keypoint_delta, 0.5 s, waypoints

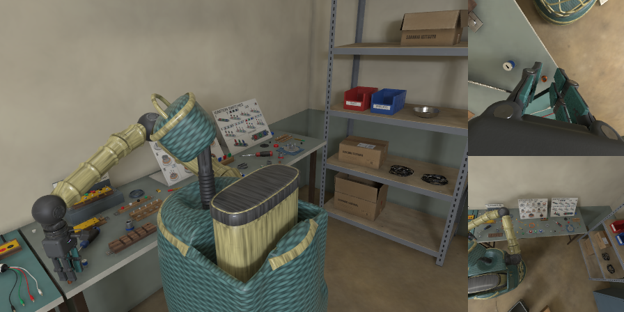R -562 687 755, 0 100 0, -8 0 -100, 26. Base. Camera 735, -2 39 92, 100 6 0

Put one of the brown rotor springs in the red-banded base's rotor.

R501526501500500500501500500 B500500500
